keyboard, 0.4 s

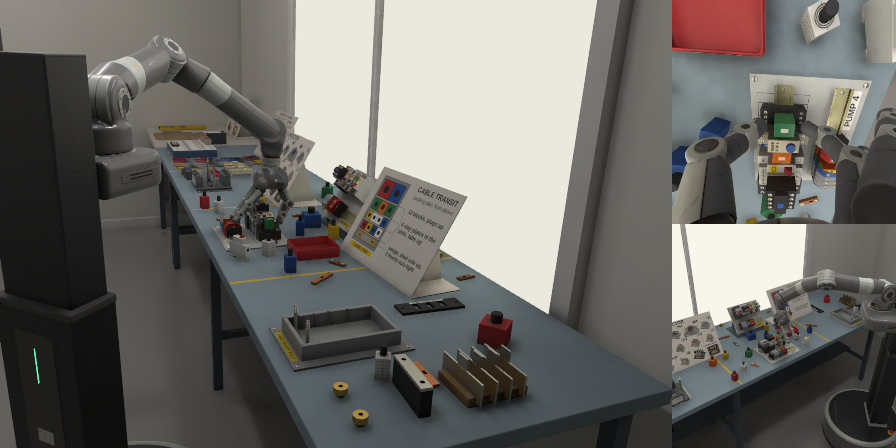R -202 526 1791, -3 100 -1, -93 -3 -38, 46, tips 0 -35 176, 30 120 161, 0 34 178, -30 113 167. Base. Camera 608, 1 29 96, 100 -3 0

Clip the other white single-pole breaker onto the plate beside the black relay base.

> a13 r43 s31 q21 z55 thumb 0 -19 0 middle 0 20 0 ring 0 1 0
